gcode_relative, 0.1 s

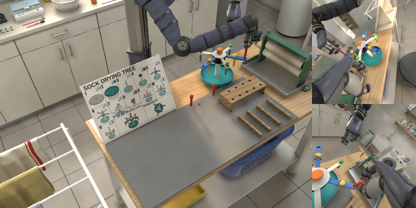R 547 -50 1105, -2 3 -100, 15 99 3, 11, tips 15 32 124, 23 58 125, 6 58 125, -11 42 56, -22 41 51. L 405 158 1061, 0 0 -100, -20 98 0, 35, tips 15 -22 124, 23 -72 125, 6 -72 125, -10 -40 66, -21 -39 60. Base. Camera 685 -1387 1984, -32 63 -71, 91 41 -5

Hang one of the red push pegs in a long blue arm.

T1 G91 G1 X0.2 Y0.2 Z-2.6 A0.0 B0.0 C0.0 S0.0
